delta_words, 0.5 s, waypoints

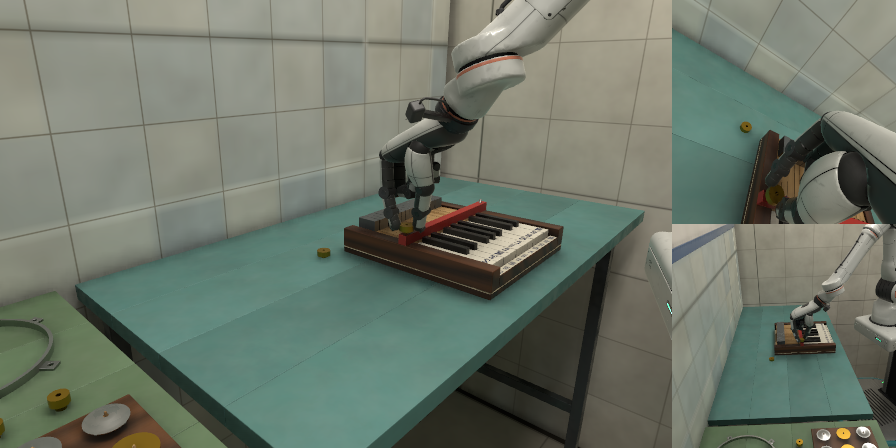R 119 256 792, 0 100 3, -52 -3 85, 0, tips 7 49 177, 37 76 178, 9 64 98, -14 60 88, -31 57 80. Base. Camera 350, 0 31 95, 100 1 0

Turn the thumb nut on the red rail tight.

R right 0t517510497i490489494m500500499r500500500l500500500 B500500500
